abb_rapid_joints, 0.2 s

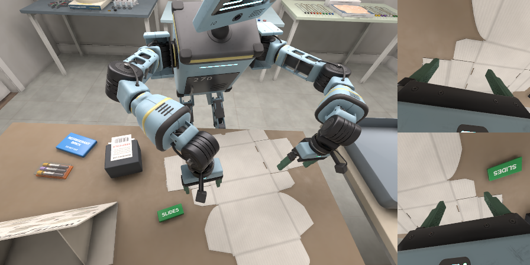R joints 140 24 -114 69 114 -78 39, 637 -172 95, 0 7 -100, 0 -100 -7, 91. L joints 124 30 -88 71 101 -89 41, 618 178 80, -8 -19 -98, 2 -98 19, 110. Torso joints 310. Base. Camera 888 -257 667, -63 16 -76, 21 98 3
T_ROB_R: MoveAbsJ [140.3,23.8,-114.3,68.7,114.4,-77.7,39.3], vmax, fine, tool0;
T_ROB_R: g_MoveTo 91.0;
T_ROB_L: MoveAbsJ [124.3,30.4,-88.1,70.9,101.5,-88.9,41.1], vmax, fine, tool0;
T_ROB_L: g_MoveTo 110.0;
Set_torso [310.2];
Set_base [0.0,0.0,0.0];

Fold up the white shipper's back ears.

T_ROB_R: MoveAbsJ [140.4,23.8,-114.3,68.7,114.4,-77.7,39.3], vmax, fine, tool0;
T_ROB_L: MoveAbsJ [127.7,27.5,-92.3,69.6,100.4,-87.8,41.9], vmax, fine, tool0;
Set_base [-0.1,-0.1,0.0];
